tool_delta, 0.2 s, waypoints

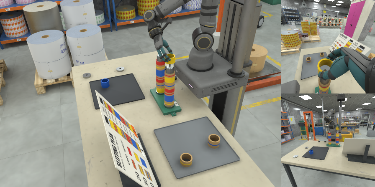R 106 553 1039, 59 77 -25, -38 0 -92, 42, tips 13 11 105, 18 66 105, 4 66 105. Base. Camera 1646, -3 59 81, 100 5 0

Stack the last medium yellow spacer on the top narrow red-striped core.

R471500535500500501486t501522496i500488498m500491498 B500500500
